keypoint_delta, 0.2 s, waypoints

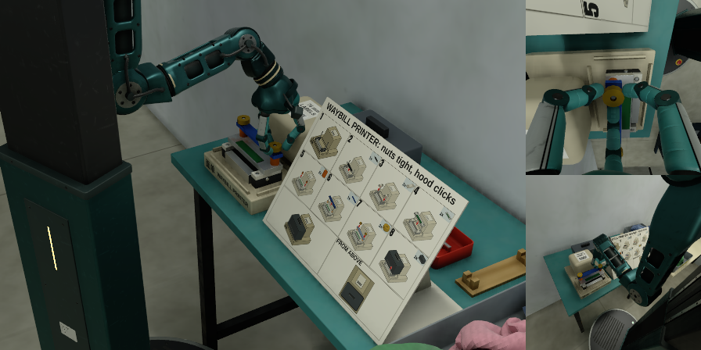R 27 860 1420, 0 100 -1, -100 0 4, 29, tips 0 -24 152, 20 11 152, -19 11 153. Base. Camera 994, 0 55 83, 100 0 0

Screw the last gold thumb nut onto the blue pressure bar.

R499500498494500510510501494t500504499i493496498m505497498
